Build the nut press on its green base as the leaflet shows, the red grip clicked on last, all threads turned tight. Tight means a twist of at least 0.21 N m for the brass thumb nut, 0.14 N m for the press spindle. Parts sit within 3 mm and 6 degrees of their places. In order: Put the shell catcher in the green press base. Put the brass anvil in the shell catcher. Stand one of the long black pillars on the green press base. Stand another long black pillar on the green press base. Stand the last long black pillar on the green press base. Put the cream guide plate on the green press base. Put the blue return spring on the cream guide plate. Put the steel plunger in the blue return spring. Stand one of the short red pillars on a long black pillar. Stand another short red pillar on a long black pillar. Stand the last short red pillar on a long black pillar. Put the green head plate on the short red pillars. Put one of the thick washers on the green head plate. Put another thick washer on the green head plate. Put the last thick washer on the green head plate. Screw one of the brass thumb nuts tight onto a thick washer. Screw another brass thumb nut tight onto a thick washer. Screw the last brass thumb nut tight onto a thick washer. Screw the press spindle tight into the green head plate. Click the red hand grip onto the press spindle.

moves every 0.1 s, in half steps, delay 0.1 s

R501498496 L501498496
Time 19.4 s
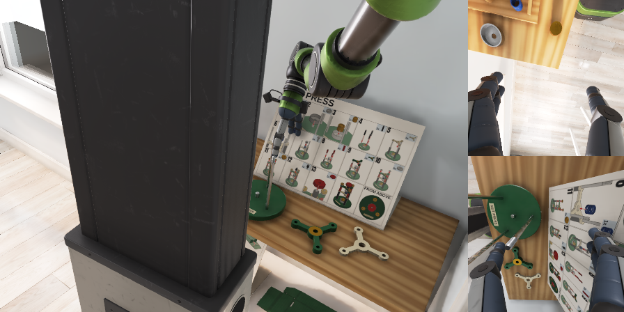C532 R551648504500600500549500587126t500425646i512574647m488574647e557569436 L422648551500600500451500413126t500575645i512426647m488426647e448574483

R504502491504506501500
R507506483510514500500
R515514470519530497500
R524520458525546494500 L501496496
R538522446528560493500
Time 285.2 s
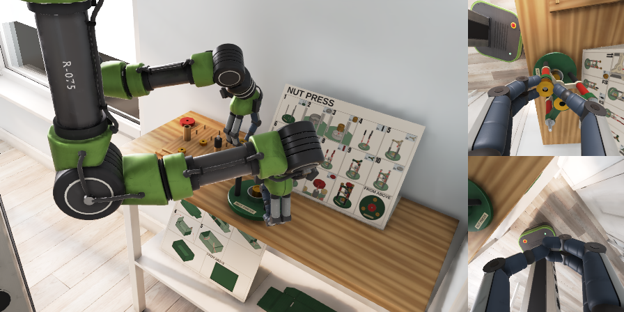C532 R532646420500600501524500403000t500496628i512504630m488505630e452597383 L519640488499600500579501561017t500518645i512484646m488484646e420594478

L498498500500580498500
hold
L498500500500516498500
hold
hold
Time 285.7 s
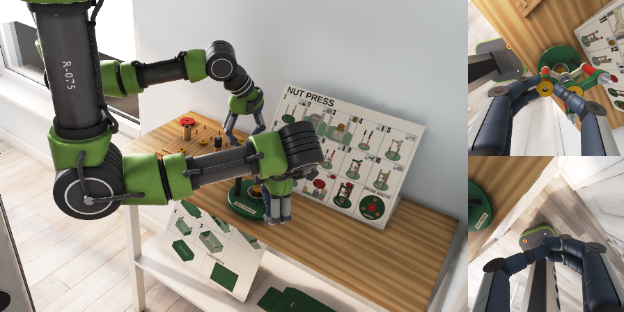C532 R532646420500600500524500403000t500496628i512504630m488505630e452597383 L519640488500600500598500522017t500518645i512484646m488484646e416595480

hold
hold
L498498502498494500500t500489496i500510496m500508497
L498498502500484500500t500496499i500504499m500503499
L498498502500452500500t500501500i500499500m500499500
L496500501500420500500t500502500i500498500m500498500
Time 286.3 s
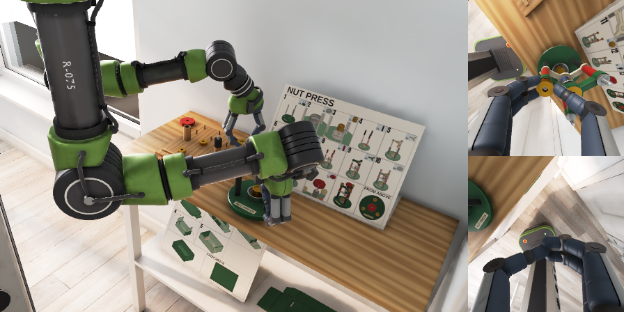C532 R532646420500600500524500403000t500496628i512504630m488505630e452597383 L519640488500600500596500527019t500519645i512483646m488484646e416595480

L496500501500394500500t500502500i500497500m500498500
L498500502500384500500i500498500
L500498500502380498500m500499500
L500496500502380498500
L498496500502380498500
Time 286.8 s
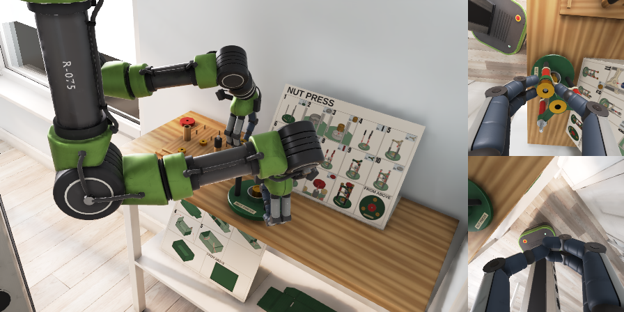C532 R532646420500600500524500403000t500496628i512504630m488505630e452597383 L519640488500600499553501585024t500522645i512481646m488481646e422594478

L498496500502380500500
L498498500500380500500i500499500m500499500
L498498502500386500500
L498498502502418500500
Li500499500
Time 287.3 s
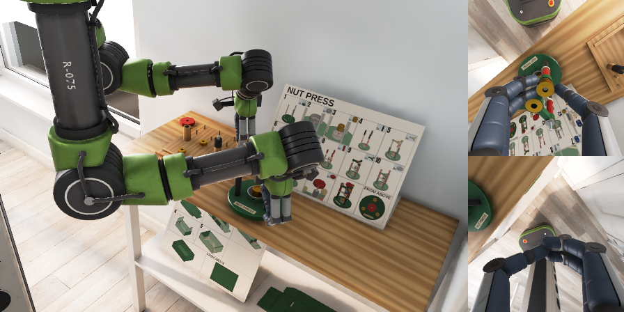C532 R532646420500600500524500403000t500496628i512504630m488505630e452597383 L519640488501600500472501596025t500522645i512480646m488480646e436589476

L496498501500484502500m500499500
hold
Lt500501500i500499500
L498498500500500500500
Lm500499500
Lt500496500i500505500m500504500
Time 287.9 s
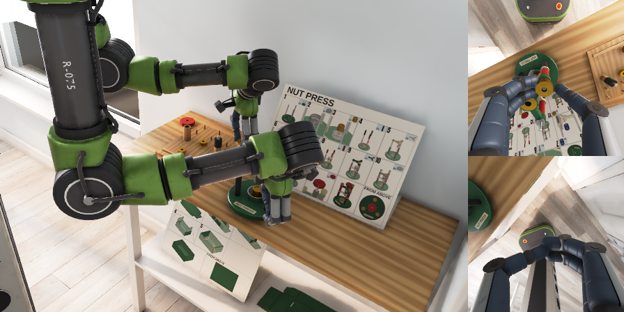C532 R532646420500600501524500403000t500496628i512504630m488505630e452597383 L518640489500600500460500592026t500522645i512479646m488479646e439588477

L498500500500504500500i500505500
L498500500500506500500
L496500501500508500500t500501500i500499500m500504500
L496498501500526500500t500499500i500501500m500499500
L498500502500560500500t500494498i500505498m500503499
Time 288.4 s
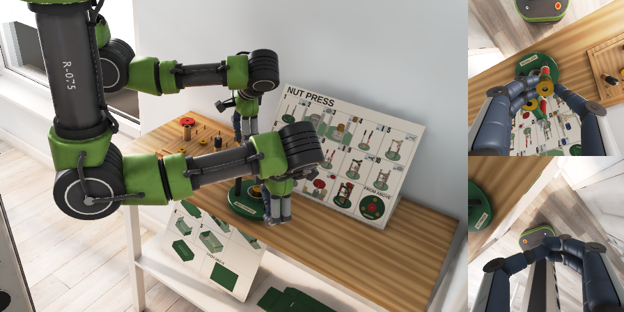C532 R532646419500600501524500403000t500496628i512504630m488505630e452597383 L519640488500600500462500593021t500520645i512481647m488482646e439588476

L498500500500592500500t500489496i500510497m500508497
L498498500500610498500t500493498i500506498m500505498
L498498500500616498500t500493497i500506498m500506498
L498498500500618498500t500491497i500507498m500506498
L498498500500620498500t500489496i500508498m500508498
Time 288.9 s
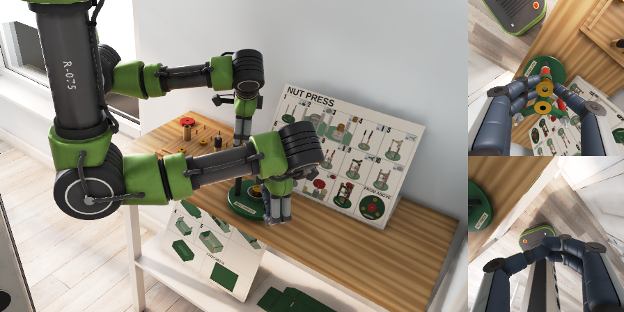C532 R532646420500600500524500403000t500496628i512504630m488505630e452597383 L519640488499600500520500598018t500518645i512483646m488483646e429592477

L498498500500620498500t500488495i500509497m500509497
L498498500500620498500t500486495i500510497m500510497
L498496500498620498500t500485494i500510496m500510496
L498496500498602498500
L498496500498568498500
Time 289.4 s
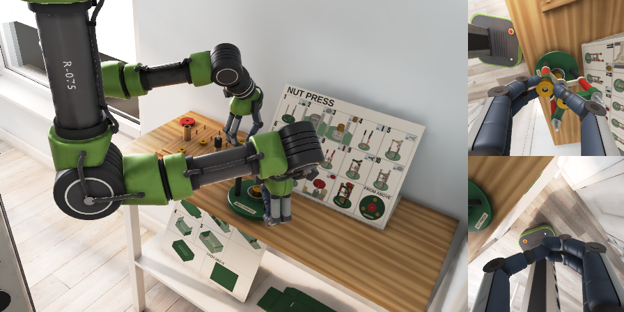C532 R532646420500600501524500403000t500496628i512504630m488505630e452597383 L519640488499600500591501542017t500518644i512484646m488484646e417595479

hold
hold
hold
hold
hold
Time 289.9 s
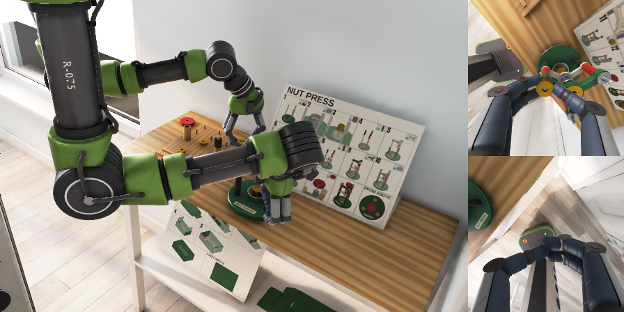C532 R532646420500600500524500403000t500496628i512504630m488505630e452597383 L519640488500600500598500521017t500518644i512484646m488484646e416595480

hold
hold
L496494499
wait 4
L496496499500494500500t500493497i500505498m500505498
L496496501500484500500t500499500i500501500m500500501
L496496501500452500500t500501500i500498500m500498500
L496496501500418500500t500502500i500497500m500497500
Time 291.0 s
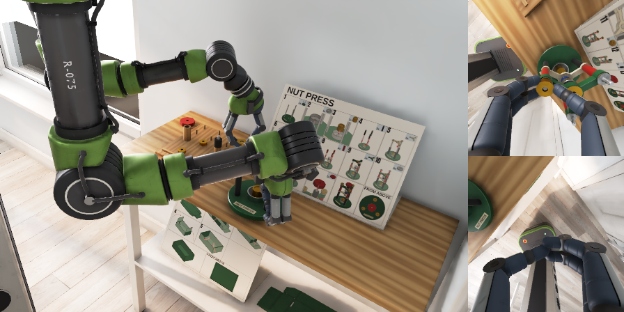C532 R532646420500600500524500403000t500496628i512504630m488505630e452597383 L519640488500600500597500525018t500519645i512483646m488483646e416595480

L496498501502394500500
L498498502502384500500
L498498500502380498500
L498498500502380498500
L498498500502380498500
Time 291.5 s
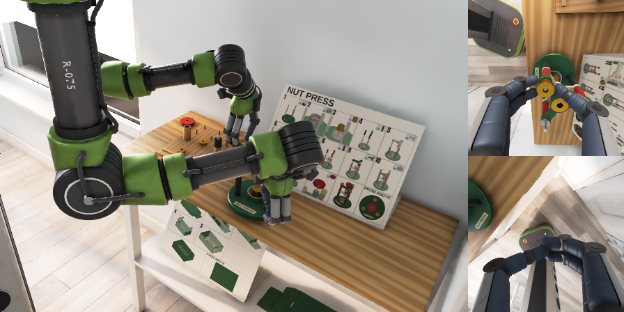C532 R532646420500600500524500403000t500496628i512504630m488505630e452597383 L518640488499600499560501580024t500521645i512480646m488480646e422594478

L498498502500380500500
L498498500500380500500
L496498501500386500500
L496496501502418500500
hold
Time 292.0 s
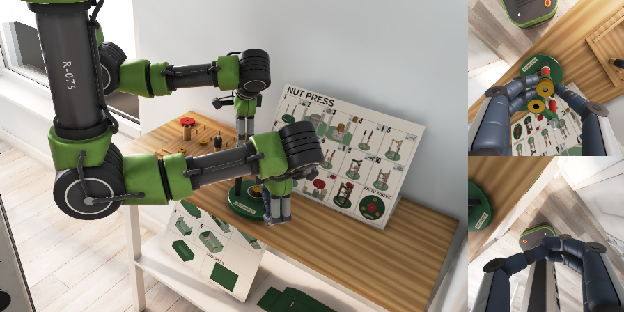C532 R532646420500600500524500403000t500496628i512504630m488505630e452597383 L518640488501600499479501598024t500521645i512480646m488480646e435589476

hold
L498498500
hold
hold
Lt500497501i500504501m500504501
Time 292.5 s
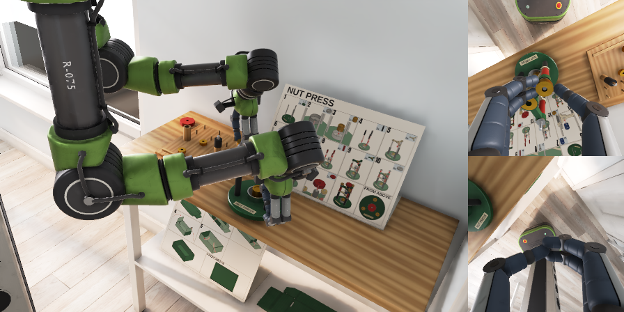C532 R532646420500600501524500403000t500496628i512504630m488505630e452597383 L518640488500600500460500592024t500521645i512480646m488480646e439588476

L498500500500504500500
L498500500500508500500t500497501i500504500m500505500
L498500502500516500500t500498499m500503499
L498500502500546500500t500491496i500507497m500506497
L498500502500578500500t500486494i500511496m500510496
L498498500500604500500t500485493i500512495m500511495
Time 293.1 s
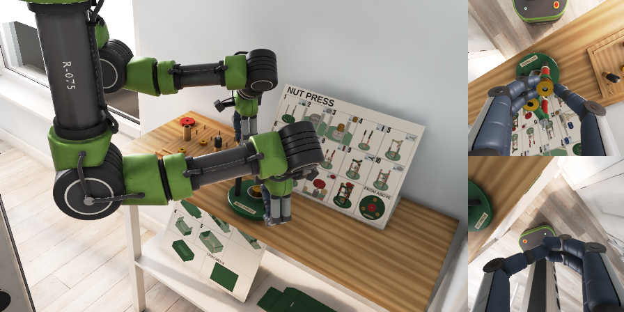C532 R532646419500600501524500403000t500496628i512504630m488505630e452597383 L519640488500600500469500595019t500519645i512483647m488483647e437588476

L498498500500616500500t500485494i500512496m500512496
L498498500500620500500
L498496500500620498500
L498496500500620498500
L496496499500620498500
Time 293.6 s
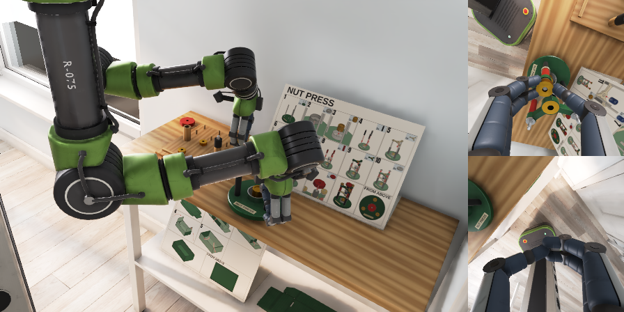C532 R532646420500600500524500403000t500496628i512504630m488505630e452597383 L519640488499600500553501585017t500518644i512484646m488484646e423594478

L496498499500620498500
L498496498498614498500
L498496500499582496500
hold
hold
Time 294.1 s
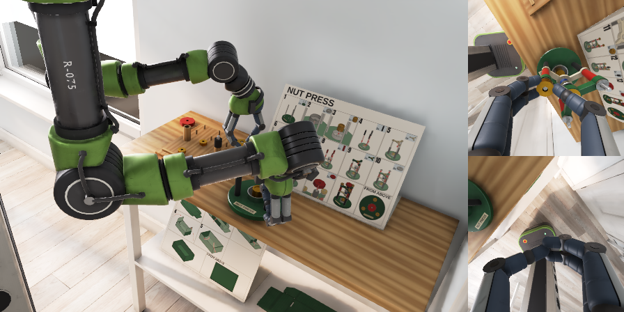C532 R532646420500600500524500403000t500496628i512504630m488505630e452597383 L519640488499600500596501528017t500518645i512484646m488484646e417595479

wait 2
L496496499500500500500
hold
L496496499500498500500t500490496i500507497m500507497
L496498499500494500500t500498499i500502499m500502499
L496498499500478500500t500501500i500499500m500499500
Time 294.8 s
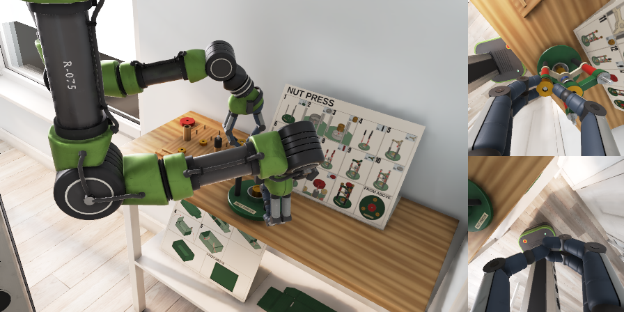C532 R532646420500600500524500403000t500496628i512504630m488505630e452597383 L519640488500600500597500522017t500518645i512484646m488484646e416595480

L496498499500446500500t500502500i500498500m500498500
L496498499500414500500t500502500i500497500m500497500
L498498502500392500500i500497500
L498498502500382500500
L500498502502380500500
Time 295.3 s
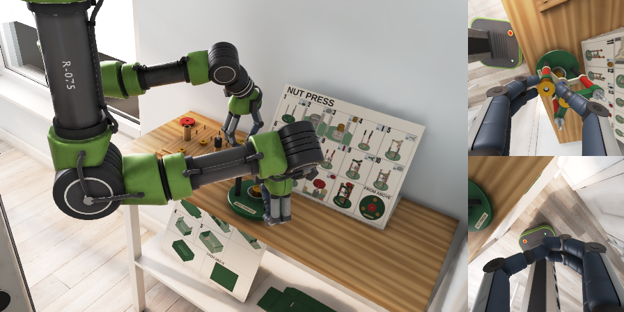C532 R532646420500600500524500403000t500496628i512504630m488505630e452597383 L518640488500600500581501558024t500523645i512481646m488481646e418595479

L498498500502380500500i500498500m500498500
L498498502502380500500i500498500
L498498500502380498500t500501500
L498498500502380500500
L498496500502392500500
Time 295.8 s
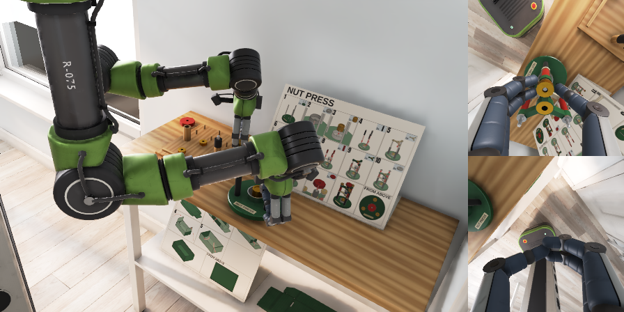C532 R532646420500600500524500403000t500496628i512504630m488505630e452597383 L518640488500600500509501600026t500522645i512479647m488479646e431591477

L496496501500426500500
L496498501500462500500t500500501
L496498501
hold
hold
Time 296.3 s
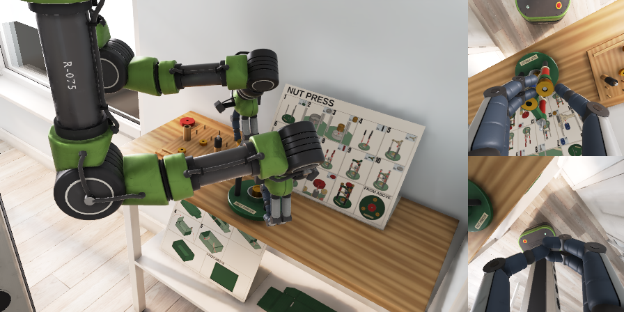C532 R532646420500600500524500403000t500496628i512504630m488505630e452597383 L518640488500600500460500592027t500523646i512478647m488479646e439588477

L498500500500500500500
hold
Lt500494500i500505500m500505500
L498498500500502500500
L498498502500504500500t500494500i500505500
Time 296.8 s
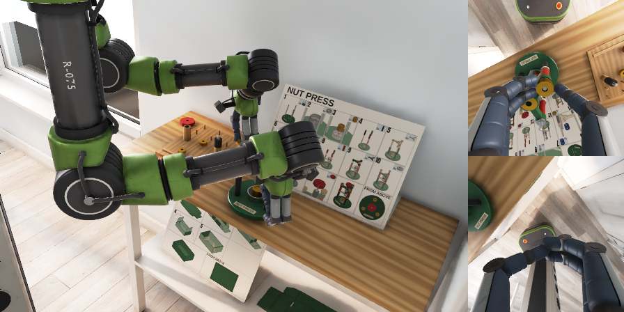C532 R532646420500600501524500403000t500496628i512504630m488505630e452597383 L518640488500600500460500592023t500520646i512480647m488480647e439588477

L496498501500508500500t500499499i500501500m500502500
L498500502500520500500t500494498i500504499m500504499
L498500500500552500500t500488495i500509497m500509497
L498498500500586500500t500483493i500514495m500513495
L498498500500608500500
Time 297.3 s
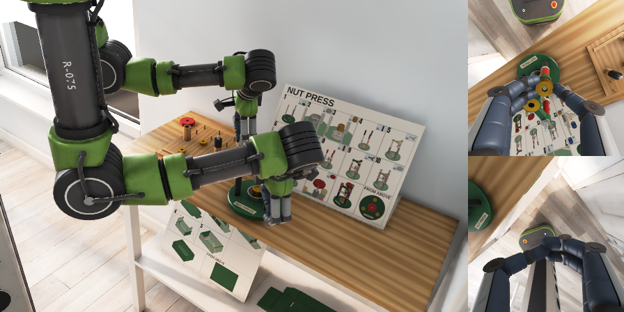C532 R532646420500600501524500403000t500496628i512504630m488505630e452597383 L518640488500600500477500597018t500518645i512483647m488483646e437588476

L498498500500618498500
L498498500500620498500t500484494
L498496500500620498500
L498496498500620498500
L496498497500620498500
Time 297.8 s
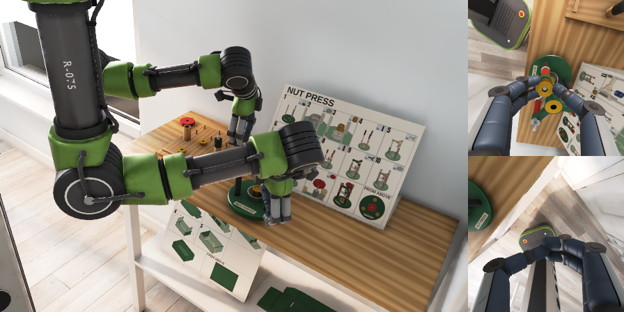C532 R532646420500600500524500403000t500496628i512504630m488505630e452597383 L519640488499600500556501583017t500517645i512484646m488483646e424593477

L496498497500620498500
L496496497500610498500
L498496498500576498500
hold
L496496499498514498500
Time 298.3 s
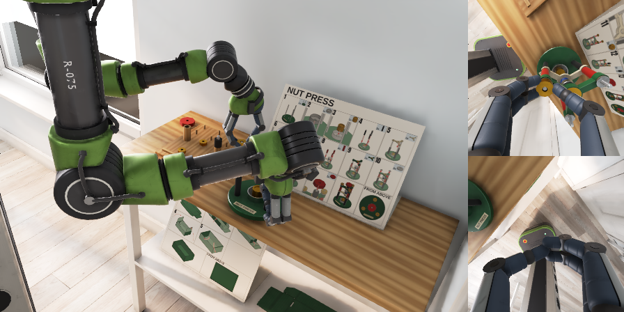C532 R532646420500600500524500403000t500496628i512504630m488505630e452597383 L519640488499600501597500525017t500518645i512484646m488484646e416595479

hold
hold
hold
hold
L496498499500494500500t500488495i500508497m500508497
L496498499500482500500t500497499i500502499m500502499
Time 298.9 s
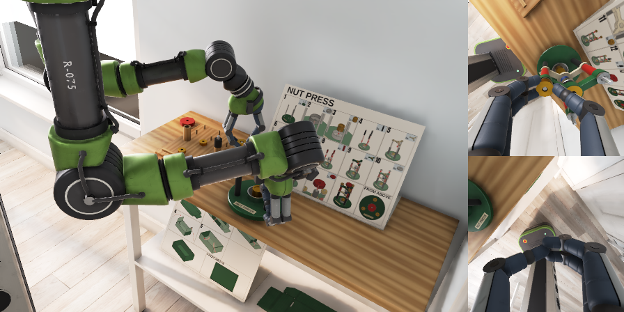C532 R532646420500600500524500403000t500496628i512504630m488505630e452597383 L519640488500600500598500522017t500518645i512484646m488484646e416595480

L496498499500452502500t500501500i500499500m500499500
L496498499500418502500t500502500i500498500m500498500
L496498499500394500500t500503500i500496500m500497500
L496498501500384498500m500497500
L498498502500380498500
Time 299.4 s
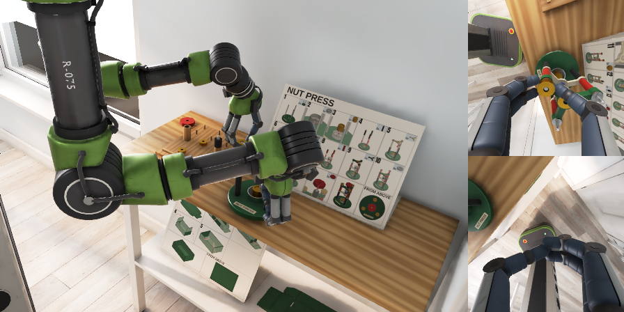C532 R532646420500600500524500403000t500496628i512504630m488505630e452597383 L518640488499600500572501569025t500523646i512481646m488480646e420594478

L498498502502380498500t500500499
L500496502502380500500i500499500
L498498500502380500500i500499500m500499500
L498498500500380500500i500499500
L498498500500386500500
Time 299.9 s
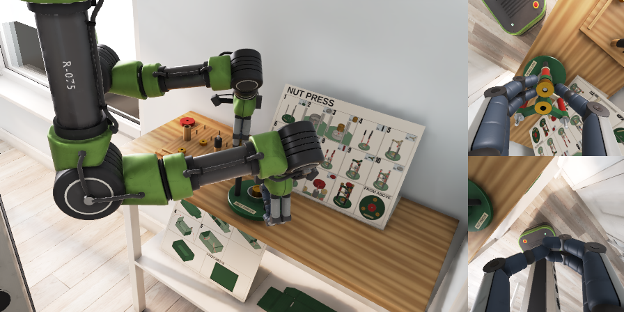C532 R532646420500600500524500403000t500496628i512504630m488505630e452597383 L518640488500600500504500600026t500522645i512479646m488479646e430591477

L498496502502418500500
hold
hold
hold
hold
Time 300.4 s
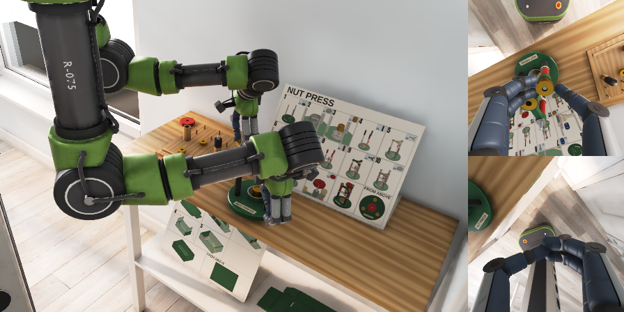C532 R532646420500600500524500403000t500496628i512504630m488505630e452597383 L518640488500600501460499592027t500523645i512479646m488479646e439588476

hold
hold
hold
L498502500
L498502500
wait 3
Lt500496500i500505500m500504500
L498498502498504500500
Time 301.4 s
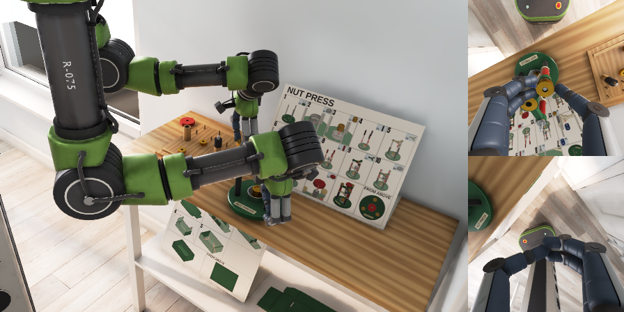C532 R532646420500600501524500403000t500496628i512504630m488505630e452597383 L518640488500600501461500592027t500522645i512479646m488479646e439588476

L498498502498506500500m500504500
L498498502500516500500t500501500i500501500m500504500
L498500500500544500500m500505500
L498500500500578500500t500495499i500505499m500503499
L498500500500604500500t500489496i500510497m500507497
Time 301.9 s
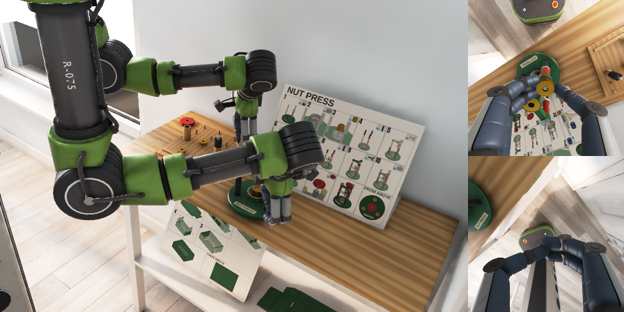C532 R532646419500600501524500403000t500496628i512504630m488505630e452597383 L519640488500600500474500597021t500521645i512482647m488484647e438588476

L496498501500616500500t500483494i500513495m500510496
L496498501500620498500t500485494m500510496
L498498502500622498500m500510496
L498498500500622498500
L498496500500620498500
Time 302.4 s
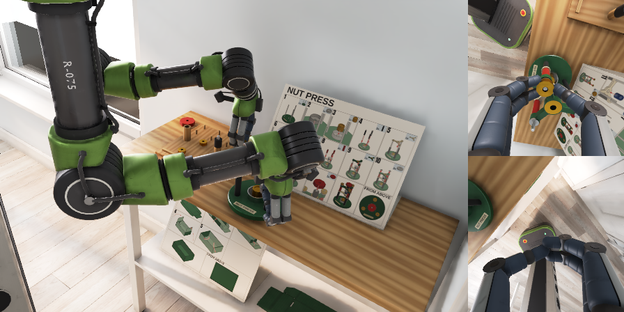C532 R532646420500600501524500403000t500496628i512504630m488505630e452597383 L519641488499600499553501585017t500518644i512484646m488485646e425593477

L498496500500620498500
L498496500501614496500
L498496502501582496500
L498496502499546496500
hold
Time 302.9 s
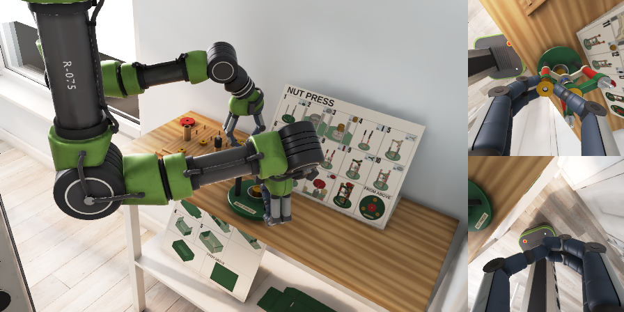C532 R532646420500600500524500403000t500496628i512504630m488505630e452597383 L519641488499600500597500526017t500518644i512484646m488485646e417595479

hold
Lt500490497i500508497m500506498
Lt500489496i500509497m500507498
Lt500487495i500511496m500509497
L498498502500498500500t500493497i500506498m500505498
L498498502500492500500t500499500i500501500m500501500
L498498502500472500500t500502500i500499500m500499500
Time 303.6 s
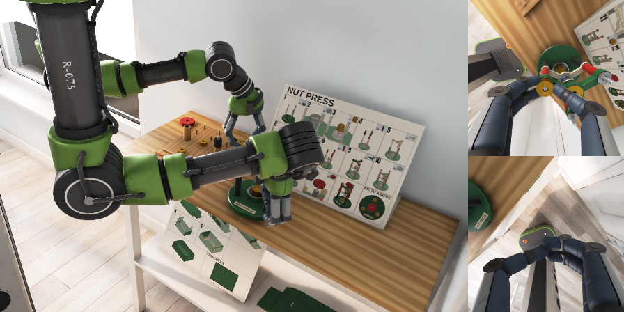C532 R532646420500600501524500403000t500496628i512504630m488505630e452597383 L519641488500600500598500522017t500518644i512483646m488484646e416595480

L496498501500438500500t500503500i500498500m500498500
L496498501500408500500i500498500
L498498500502390500500
L498498500502382500500
L498498500502380500500
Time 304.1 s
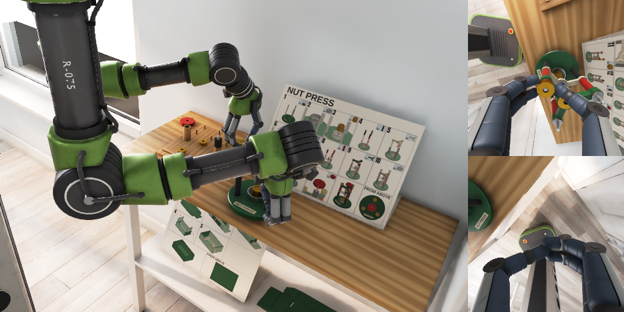C532 R532646420500600500524500403000t500496628i512504630m488505630e452597383 L519641488500600499579501561024t500522645i512481647m488482646e419595479

L498498500502380498500t500499500
L498498502502380500500
L498498502502380500500t500499500i500499500m500499500
L498498502500380500500
L498498502502398500500t500499500
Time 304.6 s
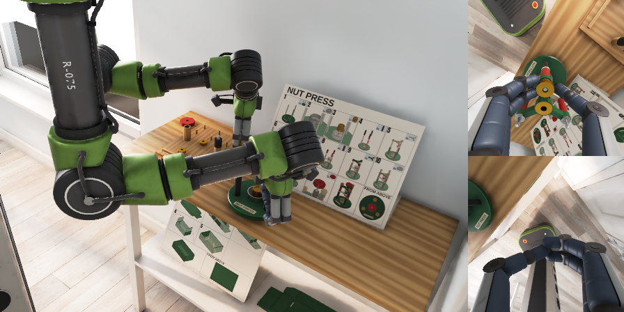C532 R532646420500600500524500403000t500496628i512504630m488505630e452597383 L519641488500600500506500600024t500521645i512481647m488481646e431591476

L496498501502432500500
Li500499500
L496498499t500501500m500499500
hold
L498498500i500499500
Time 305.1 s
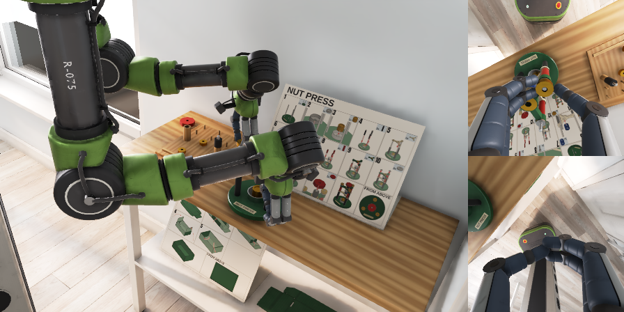C532 R532646420500600501524500403000t500496628i512504630m488505630e452597383 L518641488500600501460499592024t500521645i512479647m488480646e439588476

Lt500500501i500502500m500501500
L498498500498502500500t500497501i500505500m500504500
L498500500498504500500
L498500502500506500500t500495500i500505500m500504500
L498500502500510500500t500500499i500500499m500505500
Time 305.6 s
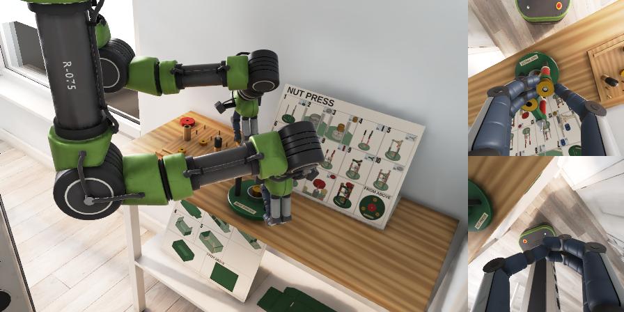C532 R532646420500600501524500403000t500496628i512504630m488505630e452597383 L519641488500600500461500592020t500520646i512482647m488482647e439588476

L498498502500536500500t500495498i500504498m500503499
L498500500500570500500t500490496i500509497m500507497
L498500500500600500500t500486495i500512496m500509496
L498498500500614498500t500489496i500509497m500507497
L498498502500618498500t500488495i500509497m500507497
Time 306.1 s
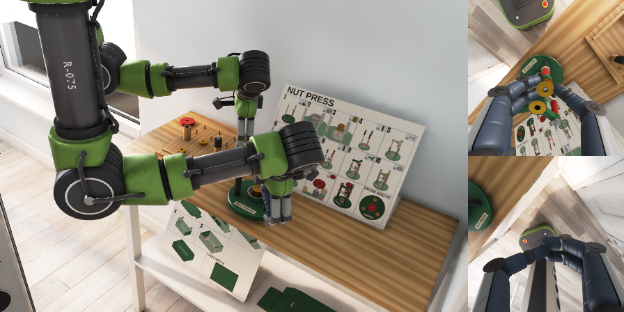C532 R532646420500600501524500403000t500496628i512504630m488505630e452597383 L519641488499600500500500600017t500518645i512484646m488484646e434590476

L498498500500620498500t500486495i500510497m500508497
L498498500500620498500t500485494i500511496m500510496
L498498500500620498500i500512496
L498496500500620498500
L498496500500618498500
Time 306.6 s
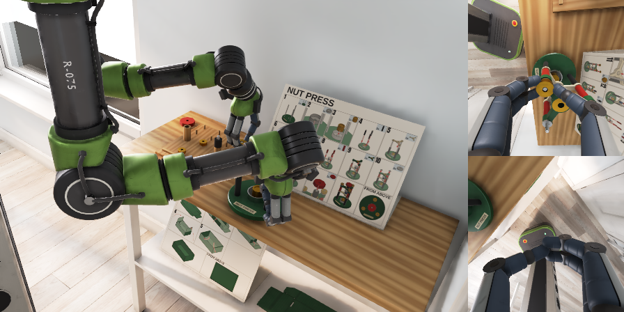C532 R532646420500600501524500403000t500496628i512504630m488505630e452597383 L519641488499600500575501566017t500518644i512484646m488484646e421594478

L498496500498592498500
L498496500498556498500
hold
hold
hold
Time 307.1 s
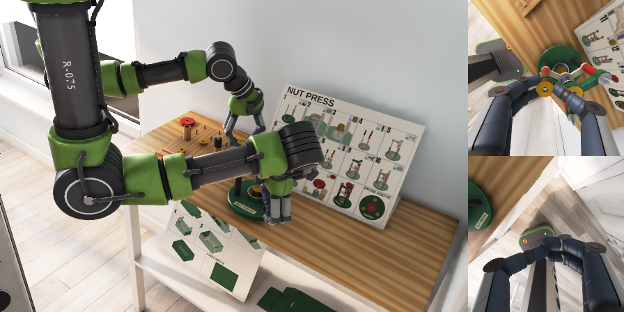C532 R532646420500600500524500403000t500496628i512504630m488505630e452597383 L519641488500600500598500521017t500518644i512484646m488484646e416595480

hold
hold
hold
hold
L496494499
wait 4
L496496501500494498500t500490496i500508497m500507497
L496496501500482498500t500497499i500502499m500502499
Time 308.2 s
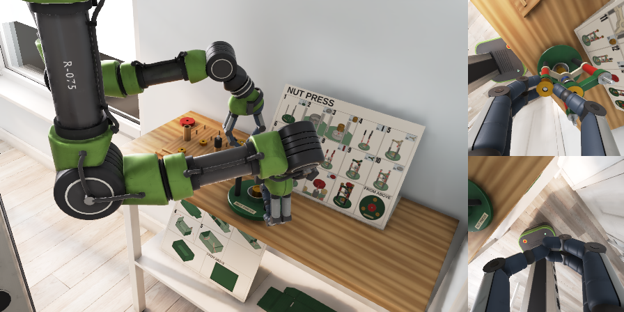C532 R532646420500600500524500403000t500496628i512504630m488505630e452597383 L519641488500600500598500522017t500518645i512484646m488484646e416595480

L496496501500452500500t500501500i500499500m500499500
L496496501500420500500t500502500i500498500m500498500
L496496501500394500500t500502500i500497500m500497500
L498498502500384500500m500498500
L498498500502380500500
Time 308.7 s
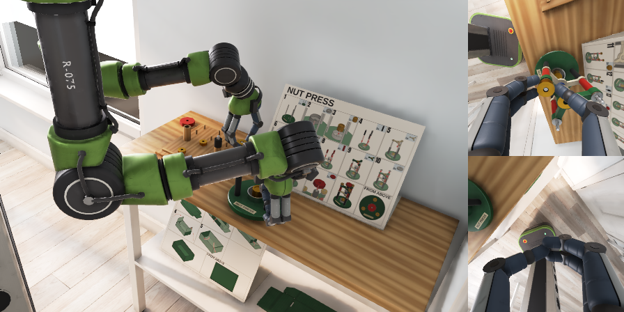C532 R532646420500600500524500403000t500496628i512504630m488505630e452597383 L518640488500600499572501569024t500522645i512481646m488481646e420594478

L498498500502380500500t500499499
L498498500502380500500
L498498500502380500500t500499500
L498498500502380500500
L498496502502386500500
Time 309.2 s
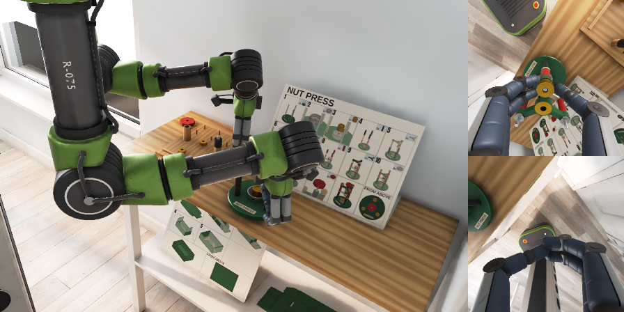C532 R532646420500600500524500403000t500496628i512504630m488505630e452597383 L518640488500600500504500600024t500521645i512480646m488480646e430591477

L498496502502418500500t500499500
hold
L496498501500484500500
hold
hold
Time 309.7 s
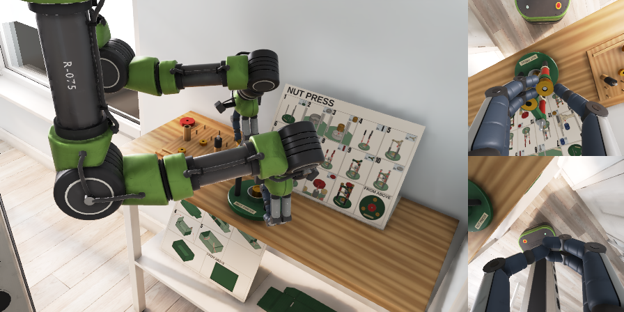C532 R532646420500600501524500403000t500496628i512504630m488505630e452597383 L518640488500600501460499592023t500521645i512480646m488480646e439588476

hold
L498500500
Lt500498501i500503500m500499501
L498500500500502500500t500497501i500505500
L498498500500504500500t500496500
L498498500500508500500t500499500i500501500m500502500
L498498500500514500500t500494497i500505498m500506498
